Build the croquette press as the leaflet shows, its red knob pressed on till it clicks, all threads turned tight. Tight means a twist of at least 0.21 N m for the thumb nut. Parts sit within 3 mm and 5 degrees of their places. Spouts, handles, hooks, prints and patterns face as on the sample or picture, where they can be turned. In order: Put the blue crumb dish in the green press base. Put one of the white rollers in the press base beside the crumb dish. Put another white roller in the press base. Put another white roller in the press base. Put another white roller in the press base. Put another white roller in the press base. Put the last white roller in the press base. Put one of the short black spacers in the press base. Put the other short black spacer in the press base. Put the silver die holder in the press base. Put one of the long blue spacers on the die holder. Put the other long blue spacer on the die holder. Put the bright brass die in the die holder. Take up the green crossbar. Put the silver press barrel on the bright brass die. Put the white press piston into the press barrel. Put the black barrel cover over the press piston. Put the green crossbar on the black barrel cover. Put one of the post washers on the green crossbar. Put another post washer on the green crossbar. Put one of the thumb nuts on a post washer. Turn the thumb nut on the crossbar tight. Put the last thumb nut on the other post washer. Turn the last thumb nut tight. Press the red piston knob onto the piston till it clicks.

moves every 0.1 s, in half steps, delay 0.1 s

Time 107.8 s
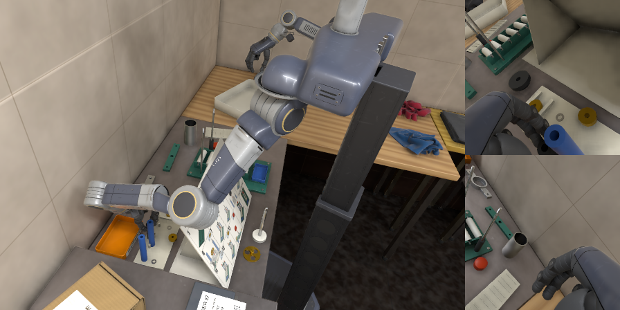C540 R544652577500600500403500478027t515526624i524568626m506568625r490540566l478539560e635615550 L453723412514598490444500417015t515467624i524438625m506437625r490459565l479461559e492648368

L501498498t501486496i499508498r500500497l501500497
L501486498m500507497r499500497
L501472498l500500498
L501466498t502486495r500500497l500500498e500488484
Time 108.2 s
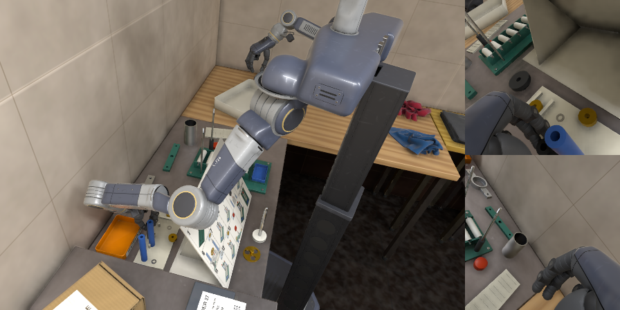C540 R544652577500600500403500478027t515526624i524568626m506568625r490540566l478539560e635615550 L453721412514598490444500417012t515465624i524439625m506438625r490460561l479461556e493647366

L501470498i498507498l500500498e499488486
L501482498r500499497l500499498
Lt502486495i498508497m500508497l500499498
L501498498t502485495r500499498
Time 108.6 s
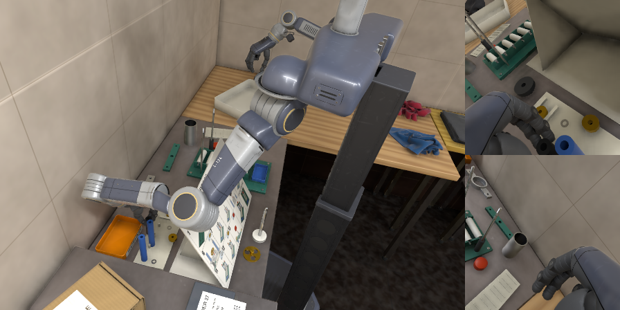C540 R544652577500600500403500478027t515526624i524568626m506568625r490540566l478539560e635615550 L453716412514598490444500417012t515465624i523439625m506438625r490459558l478460553e493646364

hold
L503494503r500499499l500499499
L510472516
L517446533
